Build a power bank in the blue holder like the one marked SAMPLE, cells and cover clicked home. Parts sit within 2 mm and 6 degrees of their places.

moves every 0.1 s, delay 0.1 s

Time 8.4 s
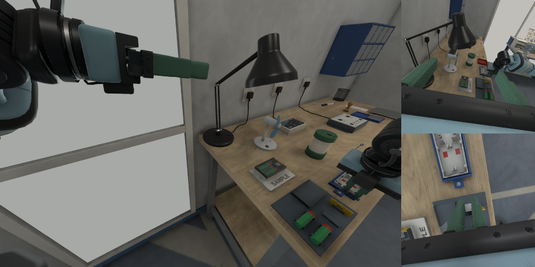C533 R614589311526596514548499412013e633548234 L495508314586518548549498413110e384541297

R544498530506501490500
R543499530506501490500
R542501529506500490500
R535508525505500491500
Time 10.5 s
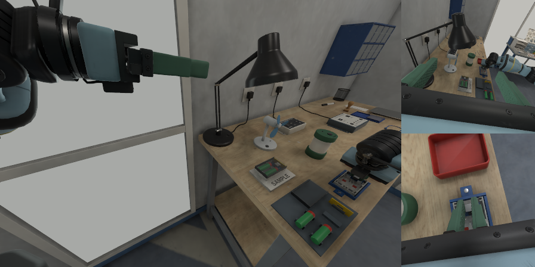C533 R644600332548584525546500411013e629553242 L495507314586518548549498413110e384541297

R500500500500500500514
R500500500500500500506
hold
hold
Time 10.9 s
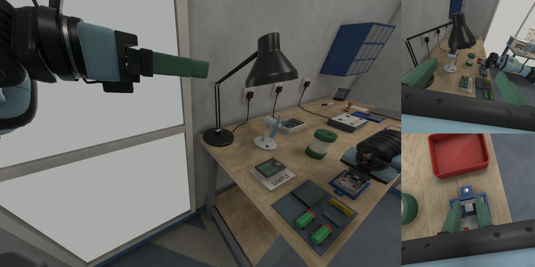C533 R644600332548584525546500411020e629553242 L495507314586518548549498413110e384541297

hold
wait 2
R500493500
R499486499e501491499
R494477496499500500500
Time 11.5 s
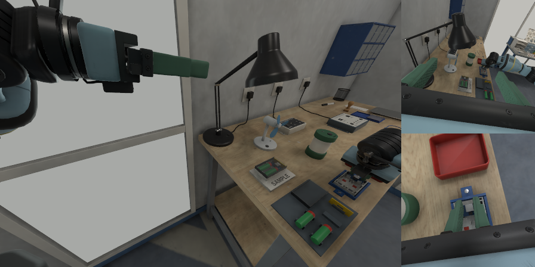C533 R644598332548584526546500411019e629553242 L495508314586518548549498413110e384541297

R489472492499500502540
R477480484498500504540
R466492476496500506540
R461498472496500507500
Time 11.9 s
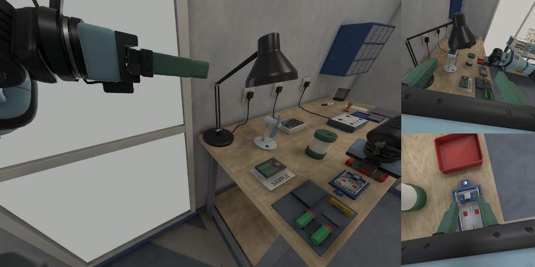C533 R636589327545586524547500412044e630548240 L495508314586518548549498413110e384541297

R460499471496500508500
R460501471496500508500
R460502472496500507500e503498494
R462507473496500506500
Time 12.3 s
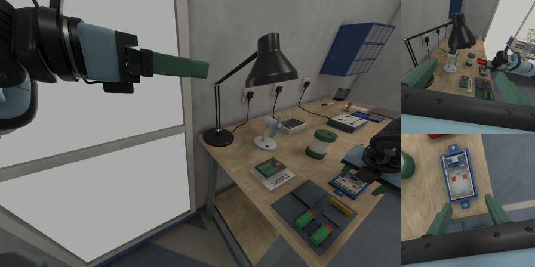C533 R619589314535592519547500412062e633548235 L495508314586518548549498413110e384541297

R466512476497500504500
R476512483
R486510490
R493506496
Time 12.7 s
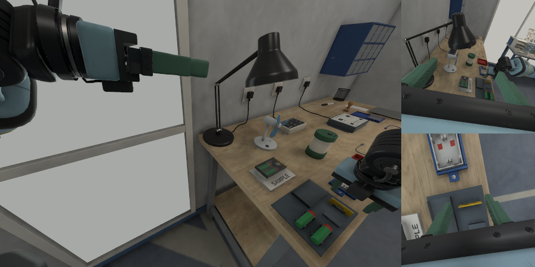C533 R606593305531594516547500412062e634549233 L495507314586518548549498413110e384540297

R498502499500500501500
hold
R500500500
R500501500500500500497
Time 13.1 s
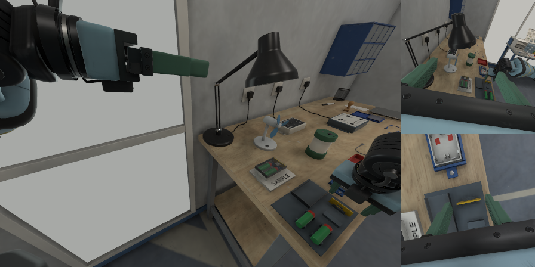C533 R605594304530594516547500412062e634549233 L495507314586518548549498413110e384540297

R501504501
R502508502499500501500
R502511502
R501512501
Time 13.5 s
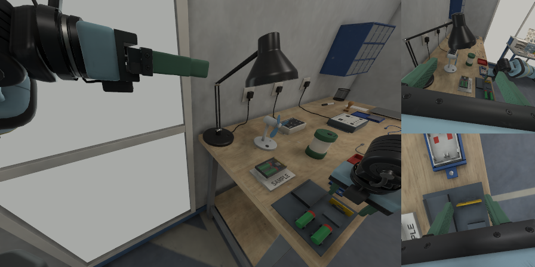C533 R606596305530594515547500412059e634550233 L495507314586518548549498413110e384540297

R501510500
R501507500
R500504500
hold
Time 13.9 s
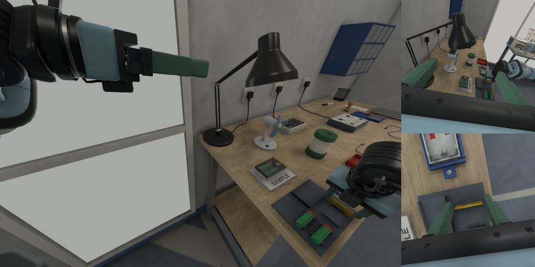C533 R606600305530594515547500412059e634552233 L495507314586518548549498413110e384540297

hold
R500500500500500500460
R500500500500500500460
R500500500500500500460
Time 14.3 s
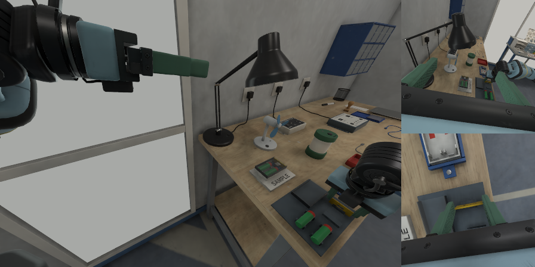C533 R606600305530594515547500412051e634552233 L495507314586518548549498413110e384540297

R500500500500500500490
R500500500500500500490
R500500500500500500490
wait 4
R500491500
R501482501
R506473504500500499500
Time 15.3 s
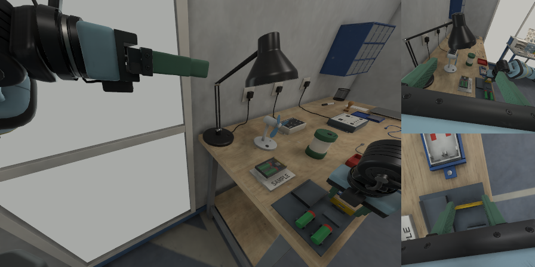C533 R606597305530594515547500412051e634552233 L495507314586518548549498413110e384540297

R513470509500500498500e499485503
R525479519499500497500
R538491528499500495500
R544497532500500494500
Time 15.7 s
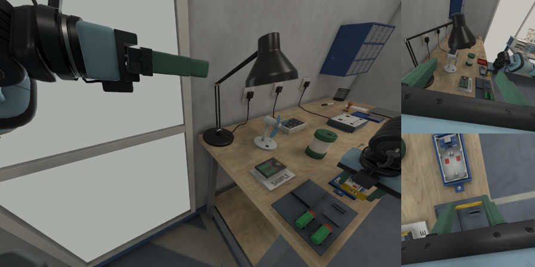C533 R615587311533593514547497412051e633547235 L495507314586518548549498413110e384540297

R545499532500499493500
R546500532500499493500
R545501532500500493500
R538508528500500494500
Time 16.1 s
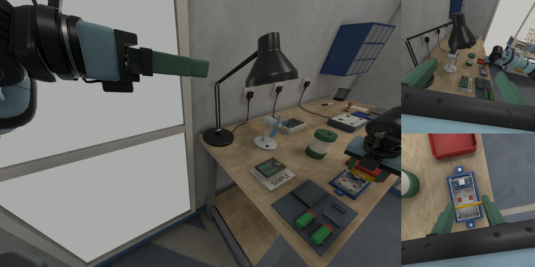C533 R635587325541590514547492412051e629546242 L495507314586518548549498413110e384540297

R530515522500499495500
R518519512
R506518504
R501511501
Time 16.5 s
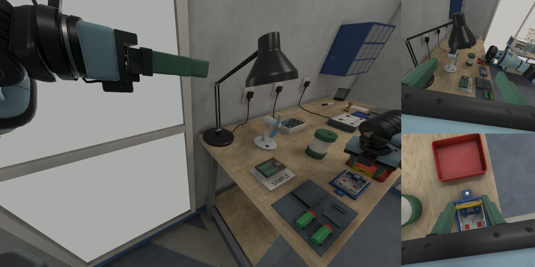C533 R645593333546588513547489412051e625548248 L495507314586518548549498413110e384540297

hold
hold
hold
R500502500
R500503500
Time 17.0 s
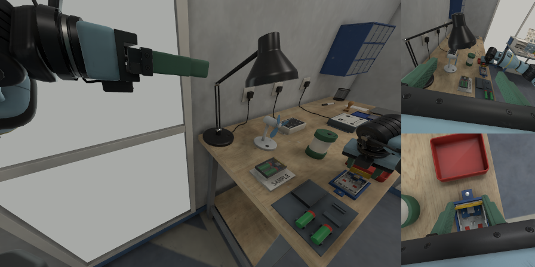C533 R645595333546588514547489412051e625549248 L495507314586518548549498413110e384540297

R500503500
R500502500
R500502500
R499502501501500500500
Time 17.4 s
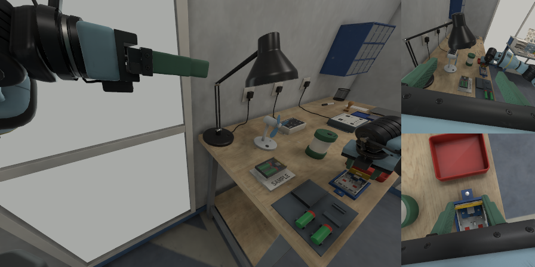C533 R645596333546588514547489412051e625550248 L495507314586518548549498413110e384540297

R500502500503500502500
R501502500505500504500
R501502499504501504500
R500502499501502505500
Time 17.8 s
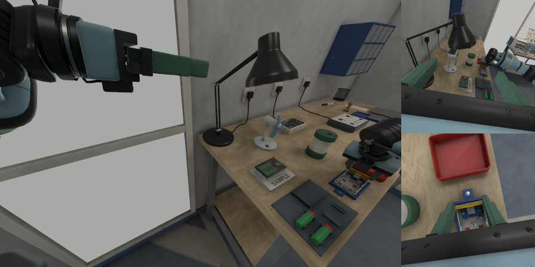C533 R645597333543589518547495412051e626551247 L495507314586518548549498413110e384540297

R501504500499501509500
R501506501498499511500
R501505500498499507500
hold
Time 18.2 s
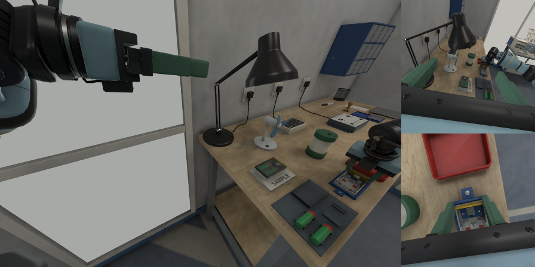C533 R646599333531594516547500412051e626551247 L495507314586518548549498413110e384540297

hold
R500500500500500500514
R501500500500500501512
hold
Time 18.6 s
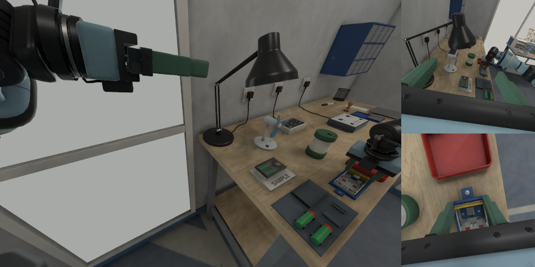C533 R646599333530594516547500412061e625551247 L495507314586518548549498413110e384540297

hold
hold
hold
R500491500
R498483499500500500468
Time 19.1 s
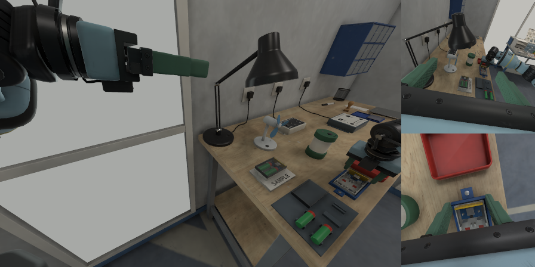C533 R646599333530594516547500412063e625551247 L495507314586518548549498413110e384540297

R487477494e504488493
R476477487501500501500e509488487
R464484481502500501500
R456497477501500502500
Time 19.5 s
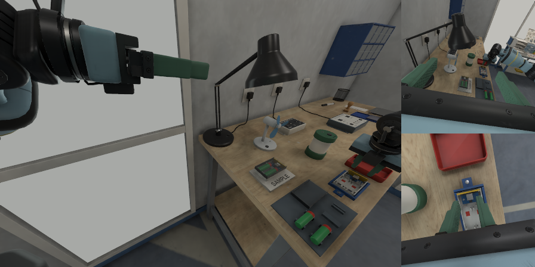C533 R639590330529594517547502412031e627547245 L495508314586518547549498413110e384541297

R452500476501500503500
R452502475501500503500
R452502474502500503500
R451502475
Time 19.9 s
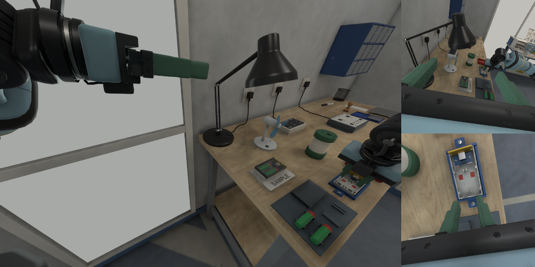C533 R618589319526594520547505412031e632548237 L495508314586518548549498413110e384541297

R451502475501500503500
R450502475501500503500e499499502
R451501475501500503500
R451502475501500503500
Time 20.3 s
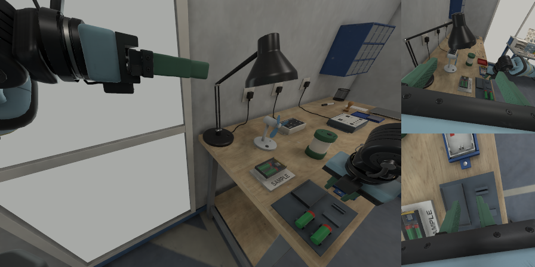C533 R596590307523595522547509412031e632549236 L495508314586518548549498413110e384541297

R453507476501500502500
R457511478501500502500
R468512484
R481511491
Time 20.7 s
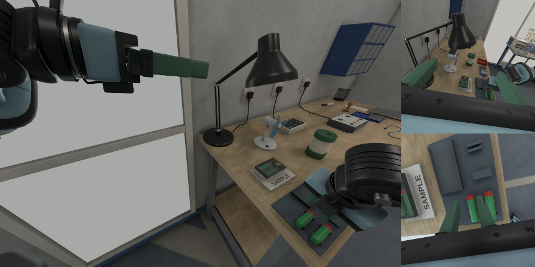C533 R577593297521595525547513412031e630551240 L495508314586518548549498413110e384541297

R491507496
hold
hold
hold
R502504501500500500496
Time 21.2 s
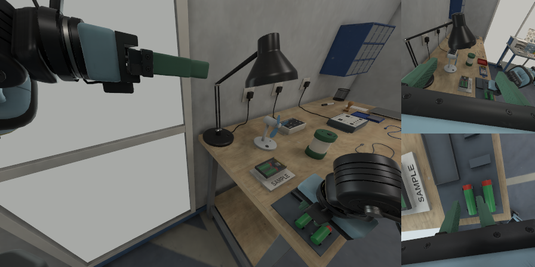C533 R574595296521595524546512412031e628552243 L495508314586518548549498413110e384541297

R503508502
R503512502499500500500
R503514502
R502512501e501502498
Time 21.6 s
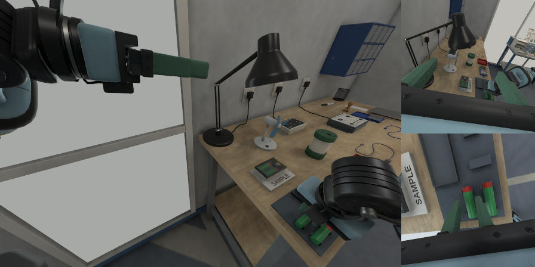C533 R575598296521595524546512412027e628554242 L495508314586518548549498413110e384541297

R500508500
R500503500
hold
hold
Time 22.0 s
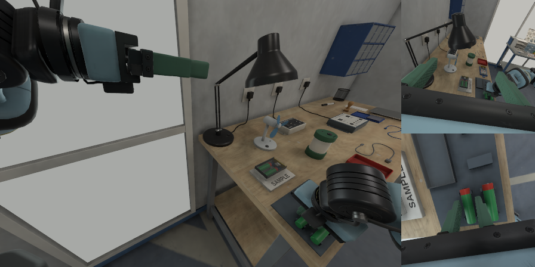C533 R575602296521595523546512412027e629555242 L495508314586518548549498413110e384541297

R500500500500500501473
hold
hold
hold
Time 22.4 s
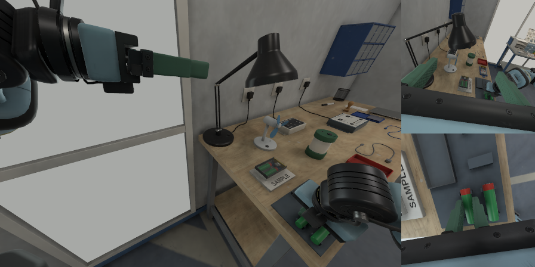C533 R575602297520595524546512412017e629555242 L495508314586518548549498413110e384541297

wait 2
R500493500
R501485500
R503475502
R509471505
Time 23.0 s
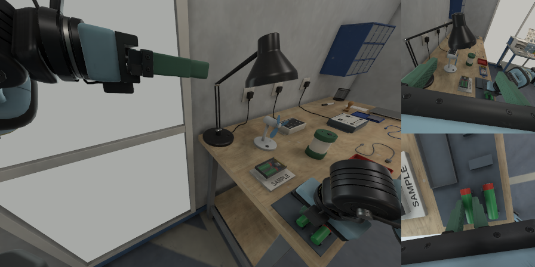C533 R575599297520595524546512412017e629554242 L495508314586518548549498413110e384541297

R521477513
R534487519
R541494523
R543498525
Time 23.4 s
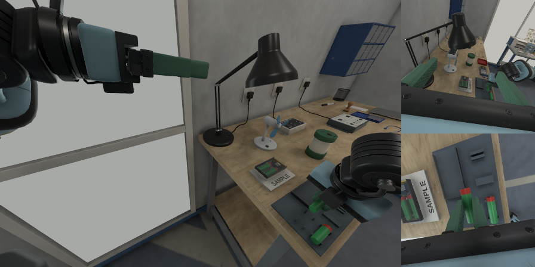C533 R584589302520595523546512412017e631550239 L495508314586518548549498413110e384541297

R543500525e504497492
R543499525e502496496
R543499525e500498500
R543500525
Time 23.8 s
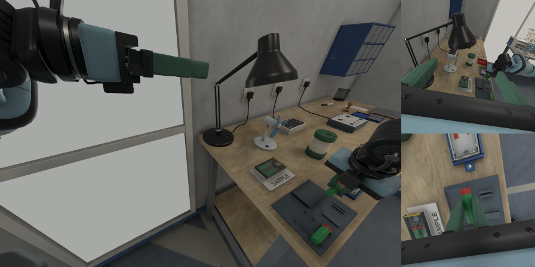C533 R603589313519595523546512412017e633549235 L495508314586518548549498413110e384541297

R542500525
R541501525
R536506522
R529513518
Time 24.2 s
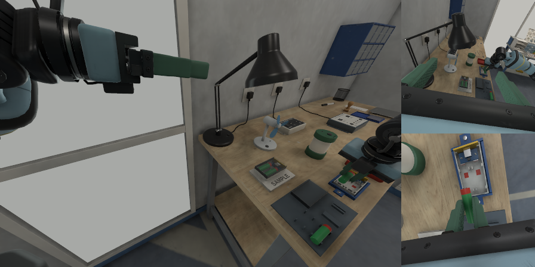C533 R622589324519595523546512412017e631549238 L495508314586518548549498413110e384541297

R517516510500500499500
R506515504
R500509501
hold
